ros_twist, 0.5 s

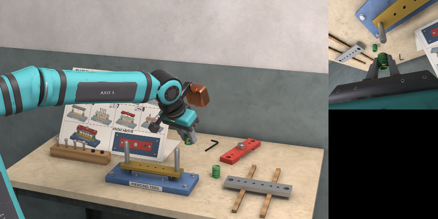R 520 -256 153, 48 -16 -86, 31 95 0, 25. Camera -814 -769 776, 86 38 -35, 40 -92 -1

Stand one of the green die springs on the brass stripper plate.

twist: {linear: {x: -0.047, y: 0.028, z: -0.009}, angular: {x: 0.00, y: 0.00, z: -0.01}}
gripper: {position: 0.000}
